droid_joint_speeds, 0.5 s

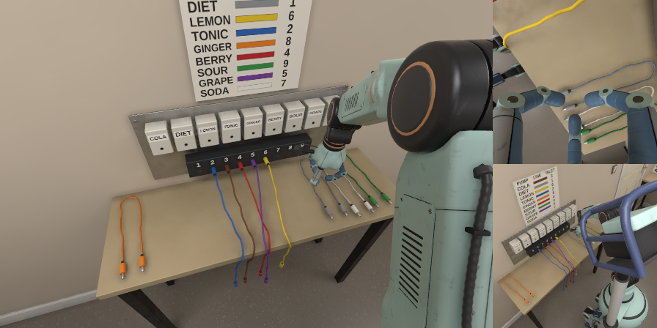R joints 21 23 99 6 47 30, 468 -180 965, 6 0 -100, 57 -82 4, 30, tips 0 -23 133, 20 12 133, -20 11 133. Torso joints 262. Base. Camera 52 187 1515, 69 -20 -69, -28 -96 0

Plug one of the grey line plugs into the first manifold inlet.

[0.14, 0.15, -0.08, -0.12, 0.18, 0.96, 0.79, 0.000, 0.000, 0.000, 0.000, 0.000, 0.000, 0.000, 0.000, 0.000, 0.000, 0.000, 0.000, 0.000]
